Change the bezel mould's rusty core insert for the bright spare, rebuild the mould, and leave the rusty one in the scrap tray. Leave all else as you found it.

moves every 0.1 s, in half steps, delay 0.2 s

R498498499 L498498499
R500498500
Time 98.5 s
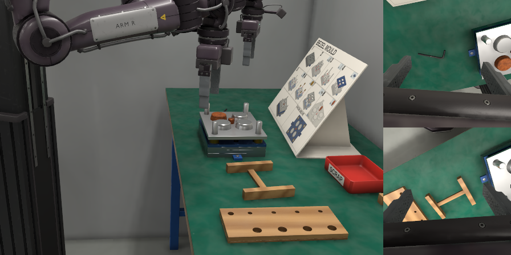C521 R512572487500600500525500597110e432533448 L547570587500600500476500403110e463532559

R508494501500498496500
R519488506498492488500
R534480512499488482500
R549472518497482475500
R559462526497478469500
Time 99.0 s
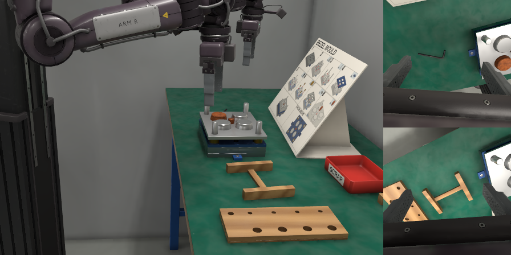C521 R517570489507600499520500598110e435532447 L547570588500600500476500403110e463532559

R566454533497472464500
R569444543497466460500
R567438553496462457500
R562436561496456455500e563476471
R551438566496452457500e567468467
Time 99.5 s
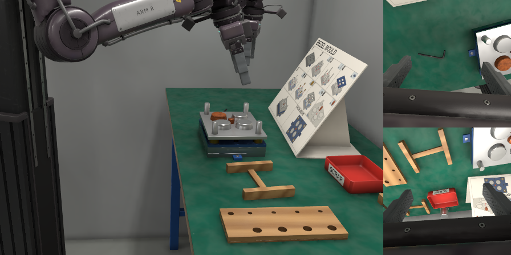C521 R536557499541591501491502600110e448529440 L547570588500600500476500403110e463532559

R537442569494446461500e568462465
R523450567493442465500e569454463
R507464563489440470500e569448461
R493482551486440477500e568440460
R482500534481438484500e563432461
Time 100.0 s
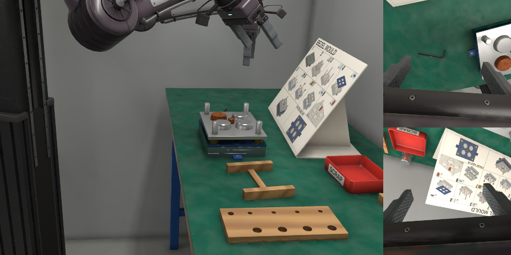C521 R546543518564573523447521582110e467517429 L547570588500600500476500403110e463532559

R476512516477436488500e559426461
R474522496472436495500e554422463
R471530471469440503500e548418466
R471536448467446508500e543414468
R472536424465452512500e536410469
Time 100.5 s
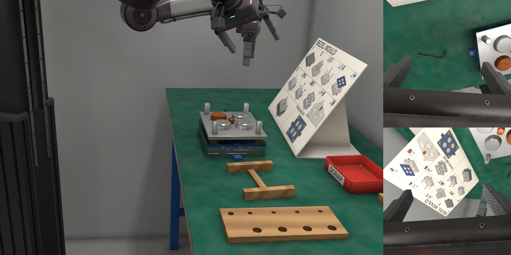C521 R540547521551576540414540532110e482497418 L547570588500600500476500403110e463532559

R476530404464460516500e526414472
R479522390464470520500e520416476
R480512384467478523500e515422480
R483502381469484524500e509424482
R483492386472490521500e505432487
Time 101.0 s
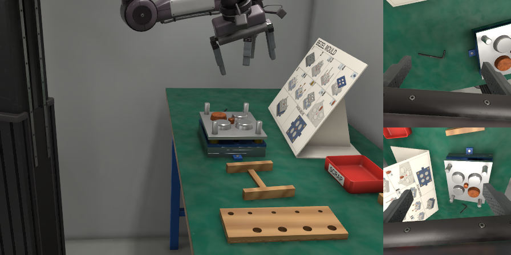C521 R534554495524593526405528489110e488474410 L547570588500600500476500403110e463532559

R484486395475494520500e501440487
R483482407477498519500e500448494
R484480421483500517500e499458493
R487480436487502512500e497466492
R489484452490502509500e498476499
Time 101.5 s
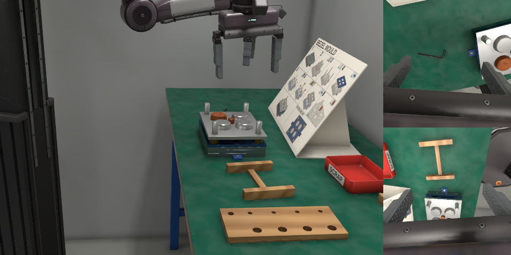C521 R530551468505600506402506480110e488458406 L547570588500600500476500403110e463532559

R491488468493502506500e500482504
R493492484497502503500 Le504498501
R496496494
hold
hold
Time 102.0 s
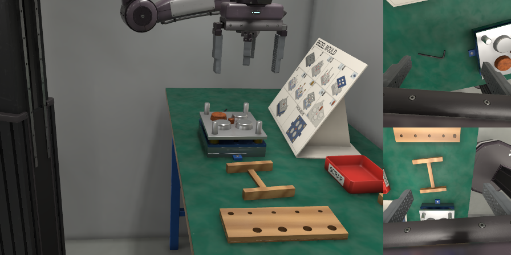C521 R529548460500600500402500481110e487453405 L547570588500600500476500403110e463532559

hold
hold
hold
R496496499
hold
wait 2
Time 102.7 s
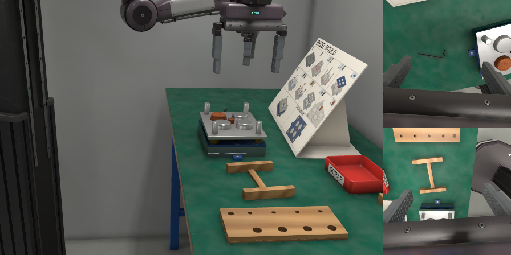C521 R529548460500600500402500481110e487453405 L547570588500600500476500403110e463532559

hold
L501496496501500498500
L507494492503502497500
L516490487504506495500
L523488481504508495500
L532484474507510494500
L539480468508512490500
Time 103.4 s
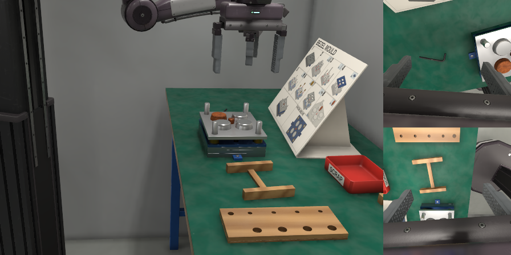C521 R529548460500600500402500481110e487453405 L551568585503600502472503404110e464532559

L545478462509514488500
L550474455510516487500
L554470446510516485500
L554470435511520483500
L555468427512522481500
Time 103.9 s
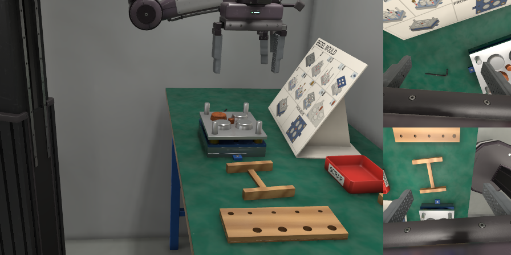C521 R529548460500600500402500481110e487453405 L564562574514598510460515409110e468531562

L554466418513524479500
L552466409511526478500
L547468398511528478500
L539474391511530478500
L529478385508534480500
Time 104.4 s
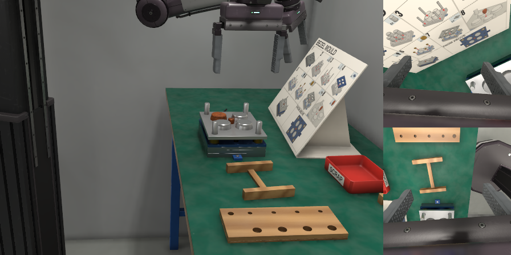C521 R529548460500600500402500481110e487453405 L579554550536592515445534423110e475528565

R496498499 L516484379507536481500e531486508
L503494374507536481500e533482515
L487506376504538484500e531482515
L472518377504540489500e530484512
L456532385506540491500e527482513
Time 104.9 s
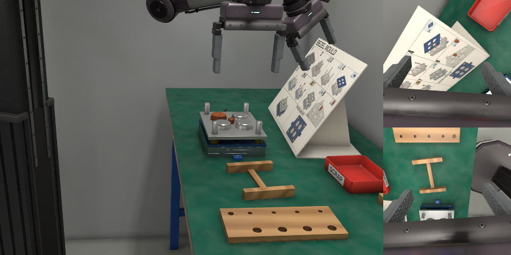C521 R529548460500600500402500481110e487453405 L583552517555583507431550448110e483524569

L441546394506540496500e526482515
L434544407503540497500e531478515
L456488411495532491500e548466510
L480424415484524485500e568450503
L487400424483520484500e573438501
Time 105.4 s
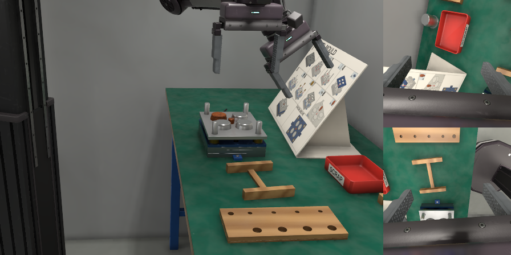C521 R528548460500600500402500481110e487453405 L569559489560579489421557476110e492517573

L478408442485518490500e568432502
L471422465490516494500e562426506
L458444477499520497500e558424502
L436474477510532502500e552424495
L424500487521538506500e548424489
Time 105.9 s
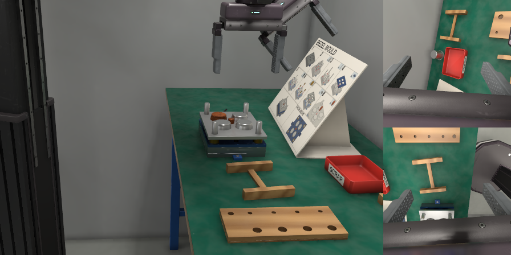C521 R528548460500600500402500481110e487453405 L562538475563571470423562484110e510499575

L424516513530536512500e542424487
L415532529531530519500e534430486
L364558510519524533500e525450476
L302582489507518552500e519474463
L266588497508512566500e516488455
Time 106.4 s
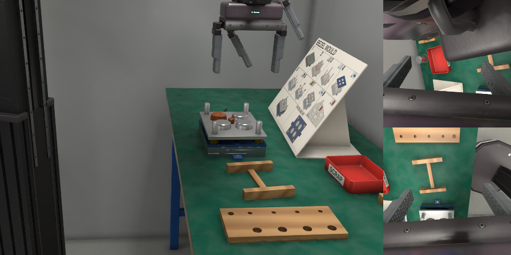C521 R529548460500600500402500481110e487453405 L537545477541586470415548521110e519480572

L289572525514506562500e513486462
L401536553519494540500e513462490
L514504566519482518500e511440515
L563488568517476507500e507434526
L565482565516474504500e504436523
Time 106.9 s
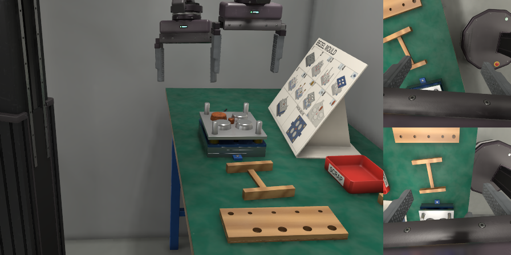C521 R528548460500600500402500481110e487453405 L502560487503598482403507522110e523472566

L557478557514476503500e501442524
L548476552511476504500e497448523
L542476547509478504500e494452519
L535476542508480501500e494456515
L530478538506480500500e493464517
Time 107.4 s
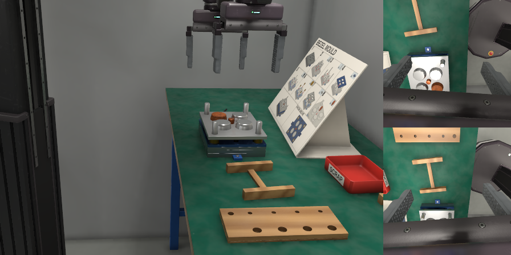C521 R528548460500600500402500481110e487453405 L518555502501600494400501499110e522456573

L526478532506482502500e494472510
L522480526506486502500e495476507
L515484521504490501500e495482507
L509488514502492501500e497486503
L504492510502494501500
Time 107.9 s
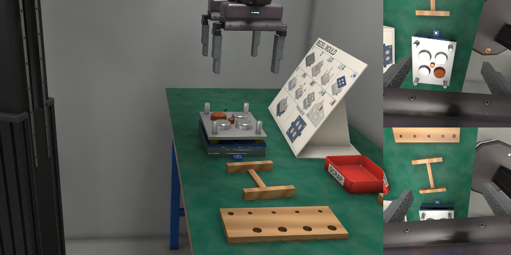C521 R529548460500600500402500481110e487453405 L525549511500600499401500484110e521448577

L502494505
hold
hold
hold
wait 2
L494498500
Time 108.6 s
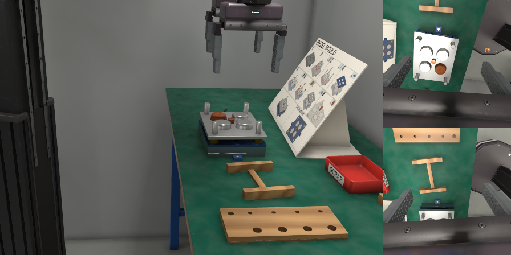C521 R528548460500600500402500481110e487453405 L527548512500600500402500482110e520447578

hold
hold
hold
B501499503
B502498512
B504495525
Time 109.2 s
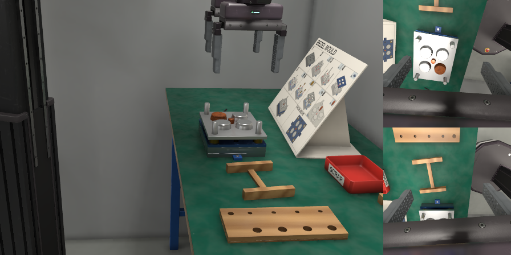C521 R529548460500600500402500481110e487453405 L526548512500600500402500481110e520447578

B507493538
B510491549
B511490557
B512488565
B513488571
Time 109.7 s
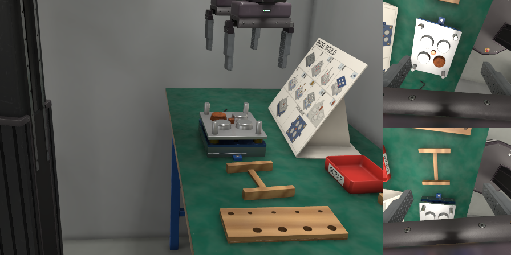C521 R537548473500600500406500466110e505453411 L527548524500600500406500467110e510447588

B514487574
B515487575
B515486575
B514487573
B513488568
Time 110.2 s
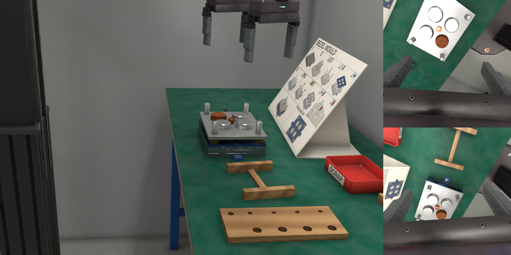C521 R547548498500600500419500441110e533453430 L523548544500600500419500442110e489447602

B511490561
B510491552
B508492542
B506494531
B503497519
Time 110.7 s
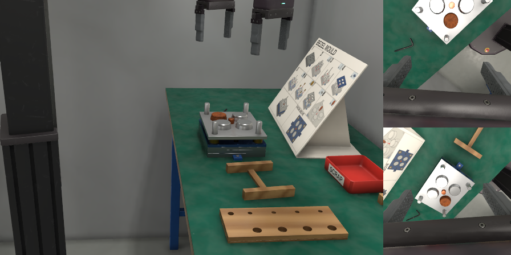C521 R550548520500600500434500425110e551453450 L516548559500600500433500425110e471447608

hold
L497498497
hold
hold
hold
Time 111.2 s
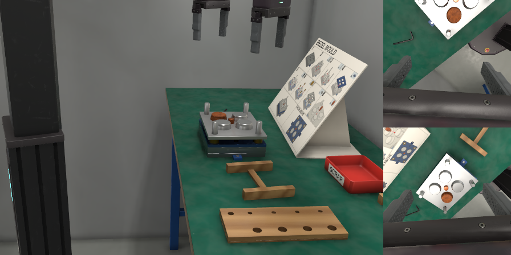C521 R549548523500600500436500423110e553453453 L514548561500600500436500423110e468447608

hold
R499506497e499508504 L499506497e503508499
R497518497e499520504 L497518497e503520499
R496530499e499534504 L496530499e503534499
R498540499e500544504 L498540499e503542499
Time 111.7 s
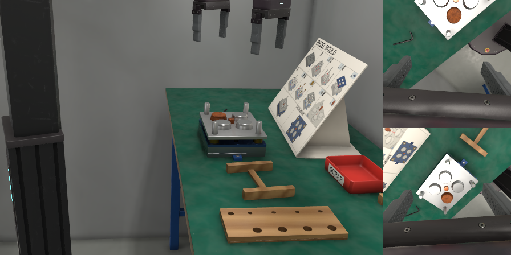C521 R549550523500600500436500423110e553455454 L515550561500600500436500423110e468449608

R499550497e500550504 L500548500e505548498
R499548497e500546504 L499548497e505546498
R499544497e500544504 L499544497e505544498
R498534499e499538504 L497534497e503538499
R498532499e499538502 L496534499e501538498
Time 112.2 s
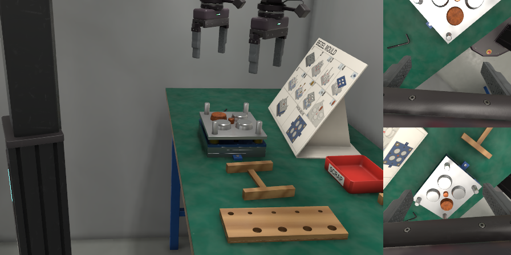C521 R549563523500600500436500423110e553467454 L515563561500600500436500423110e468461608

R499540497e499544502 L498540499e503544499
R499540497e499542502 L499540497e503542499
R499540497e499542504 L499540497e503542499
R498542499e499544504 L498542499e503544499
R498542499e499546504 L498542499e503546499
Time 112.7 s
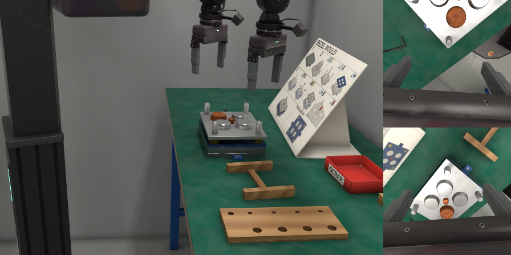C521 R550574523500600500436500423110e553478454 L515574561500600500436500423110e468472608

R498540499e499546502 L499542497e503546499
R499542497e499546502 L499542497e503546499
R499540497e499544502 L499538497e503544499
R499530497e499538502 L498528499e500536500
R498516499e499524502 L498518499e500524500
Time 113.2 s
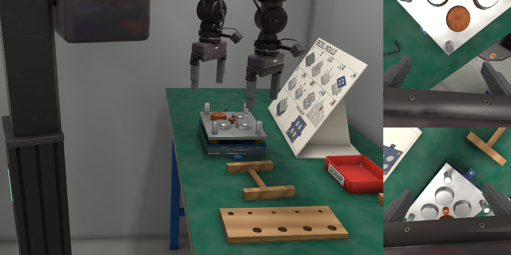C521 R550586523500600500436500423110e553490454 L515586561500600500436500423110e468484608

hold
R497500497
hold
hold
hold
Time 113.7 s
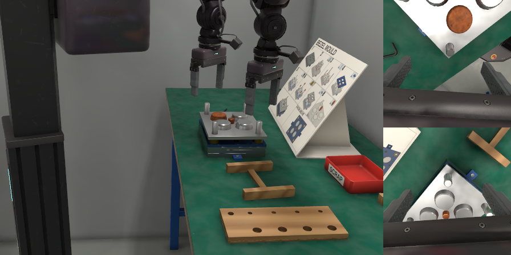C521 R549588523500600500436500423110e553493453 L515588561500600500436500423110e468487608

R500510496500500500470 L498510495500500500470
R500524494e500504506 L497522492500498500500
R502544494500498500500e500512511 L497544492
R501560496 L498562495
R499564497 L499564497
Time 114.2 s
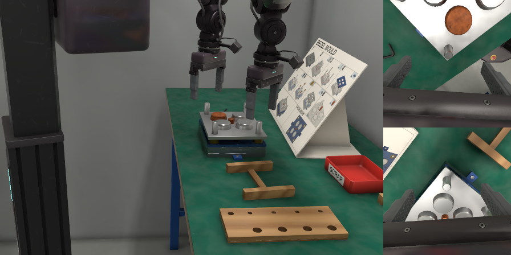C521 R550593522500600500437500423089e553494454 L514593560500600500437500423110e470490608

R498556499 L498554499
R498540499 L498538499
R496526499500500500489 L499524497501498498489
R491510505502498501500 L504510489500498496500
R486502514503498503500 L513504484498498495500
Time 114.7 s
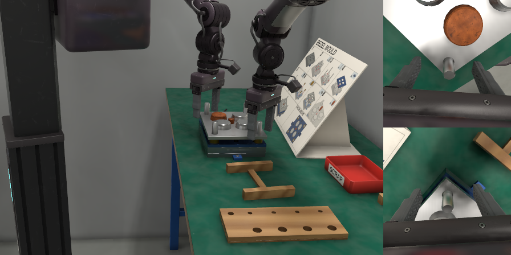C521 R550607522500600500437500422080e552502457 L514607560500600500437500422069e473497606

R485500516505498504500 L517500479495498496500
R482500519505498504500 L523498475496498494500
R476498523506498507500 L523498475
L523496475494500493500
R476490523 L523488475492500493500
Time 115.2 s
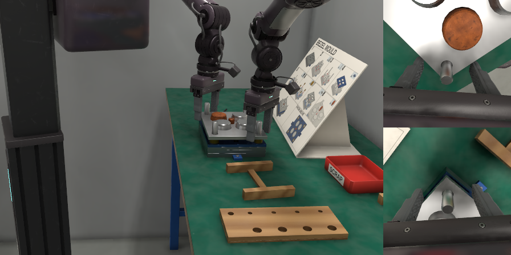C521 R549607523500600500438500422076e552503458 L515607559500600501439501421072e474498606

R476480523506498507504 L523478475
R476462523 L523460475
R476442523508498507500 L522440477
R477430521e503464493 L523426475
R477428521 L523426475e490462504
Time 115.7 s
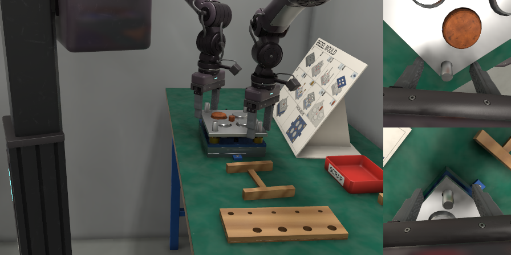C521 R549602523500600499438499422076e552500457 L515603559499600500439500421073e473496606

R476440523 L522438477
R478456523 L522452477
R476472523 L522470477
hold
hold
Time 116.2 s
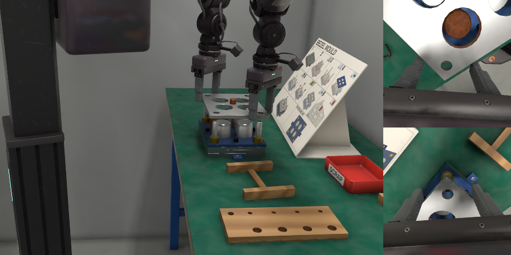C521 R549592523500600499438499422076e553494455 L515592559499600500439500421073e471490607

hold
hold
hold
B497494499
B492483498
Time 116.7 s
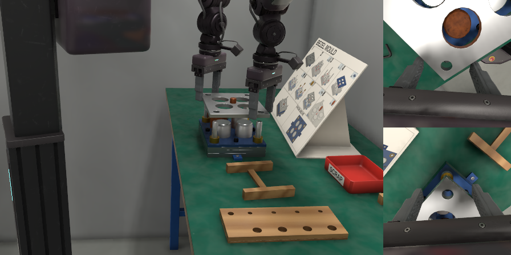C521 R549592523500600499438499422076e553494455 L515592559499600500439500421073e470490607

B486470498
B481459496
B477451495
B475446495
B474444495
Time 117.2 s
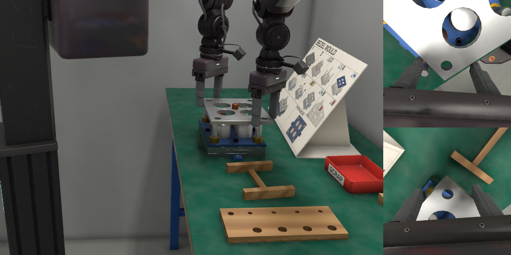C521 R550592502500600499437499422076e553494434 L516592539499600500438500422073e472490587

B474446495
B476450496
B479456496
B484465497
B489476498
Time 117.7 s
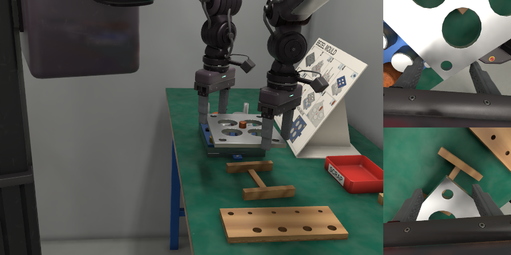C521 R550592468500600499436499423076e552494401 L517592505499600501437500423073e474490555

R477488532 B494488499
hold
hold
hold
hold
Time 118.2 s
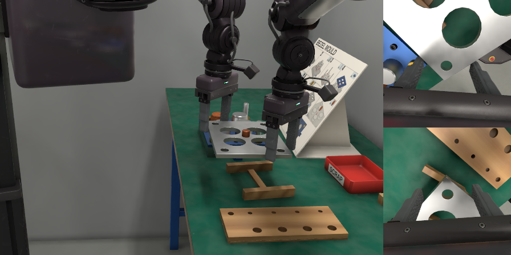C521 R550592461500600499435499424076e551494394 L517592499499600500436500423073e474490548

hold
hold
hold
hold
hold
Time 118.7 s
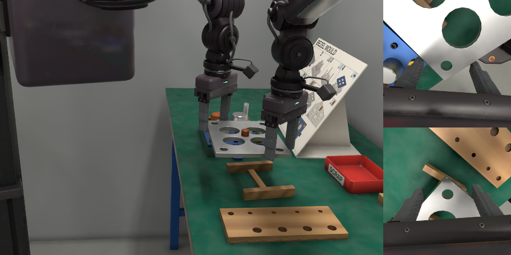C521 R550592461500600499435499424076e551494393 L517592498499600501436500423073e474490548

hold
hold
R476496523 L520494476
R478510523 L520506476
R478530523 L520526476
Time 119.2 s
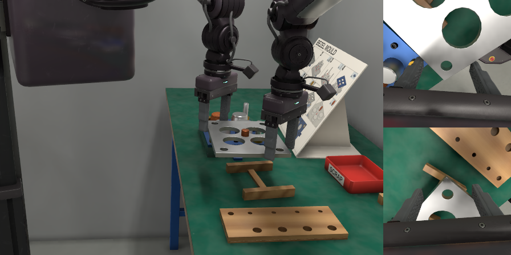C521 R550593461500600499435499424076e551494394 L517593498499600500436500423073e474490548

R478546523 L522542477
R478552523 L520550476
R478550523 L520548476
R476536523 L520532476
R476520523 L519518475
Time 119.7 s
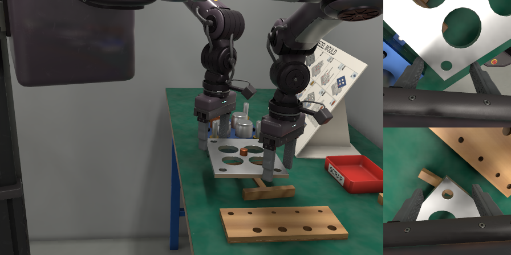C521 R550607461500600499435499424076e551503396 L517608498499600500436500423073e477499546

R478512523 L520510476e509504493
R476510523 L520508476e509504493
R478508523 L522504477
R478504523 L520500476
R478498523 L520496476
